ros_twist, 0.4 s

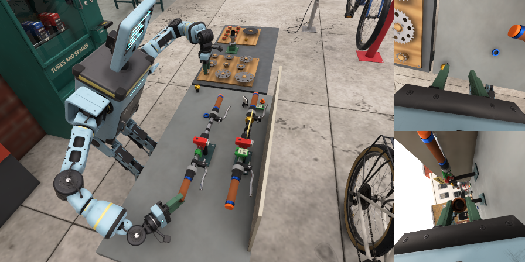R 550 -442 130, 51 86 0, -1 0 -100, 30. L 430 378 221, 0 -1 -100, 1 -100 1, 46. Base. Camera 801 -831 987, -25 65 -72, 95 30 -6

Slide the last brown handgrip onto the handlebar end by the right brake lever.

right_twist: {linear: {x: 0.001, y: 0.011, z: -0.001}, angular: {x: 0.01, y: 0.01, z: 0.00}}
right_gripper: {position: 0.000}
left_twist: {linear: {x: 0.000, y: 0.000, z: 0.000}, angular: {x: 0.00, y: 0.00, z: 0.00}}
left_gripper: {position: 0.046}
cmd_vel: {linear: {x: 0.000, y: 0.000}, angular: {z: 0.000}}
